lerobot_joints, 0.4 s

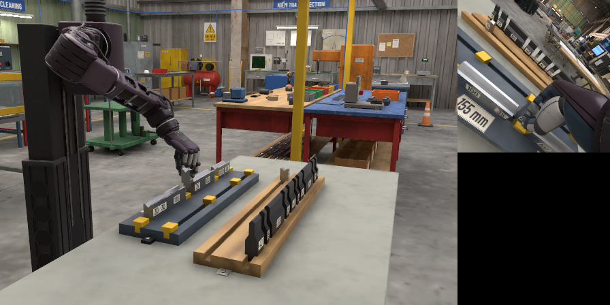R joints 80 73 -117 130 22 -64 98, 400 -273 92, -1 0 -100, 96 -28 -1, 13, tips 14 21 104, 13 54 105, 6 38 53, -8 36 47, -19 35 43. Torso joints 776. Base. Camera 626 -1378 404, -10 97 -22, 99 11 2
{"j1.pos": 79.9, "j2.pos": 73.4, "j3.pos": -116.8, "j4.pos": 129.8, "j5.pos": 21.9, "j6.pos": -64.5, "j7.pos": 97.8, "grip.pos": 16, "thumb_x.pos": 13.8, "thumb_y.pos": 21.1, "thumb_z.pos": 104.3, "index_x.pos": 13.0, "index_y.pos": 54.4, "index_z.pos": 105.3, "middle_x.pos": 5.8, "middle_y.pos": 38.2, "middle_z.pos": 52.7, "ring_x.pos": -8.3, "ring_y.pos": 35.6, "ring_z.pos": 46.7, "little_x.pos": -18.5, "little_y.pos": 35.1, "little_z.pos": 43.2, "t1.pos": 776.0, "forward.pos": 0.0, "left.pos": 0.0, "turn_left.pos": 0.0}

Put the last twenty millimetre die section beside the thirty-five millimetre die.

{"j1.pos": 79.7, "j2.pos": 73.1, "j3.pos": -116.8, "j4.pos": 129.6, "j5.pos": 21.9, "j6.pos": -63.6, "j7.pos": 97.8, "grip.pos": 0, "thumb_x.pos": 15.0, "thumb_y.pos": 36.2, "thumb_z.pos": 100.2, "index_x.pos": 15.5, "index_y.pos": 38.8, "index_z.pos": 99.8, "middle_x.pos": 5.8, "middle_y.pos": 38.3, "middle_z.pos": 52.7, "ring_x.pos": -8.3, "ring_y.pos": 35.8, "ring_z.pos": 46.4, "little_x.pos": -18.0, "little_y.pos": 34.4, "little_z.pos": 43.9, "t1.pos": 776.0, "forward.pos": 0.0, "left.pos": -0.2, "turn_left.pos": 0.0}
